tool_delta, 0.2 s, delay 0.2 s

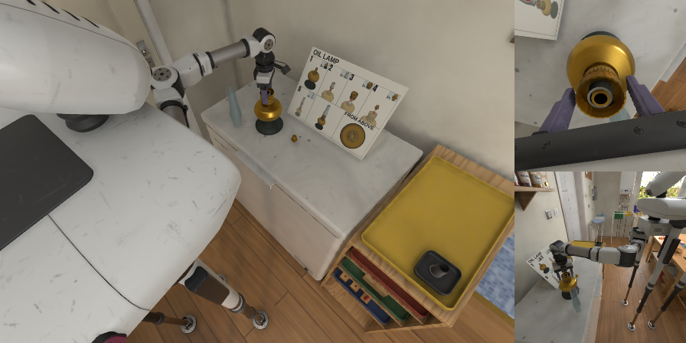R -17 646 838, 0 100 0, -24 0 -97, 70. Base. Camera 818, -8 82 57, 100 9 0

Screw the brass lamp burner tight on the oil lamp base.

R499501500500500500479 B500500500
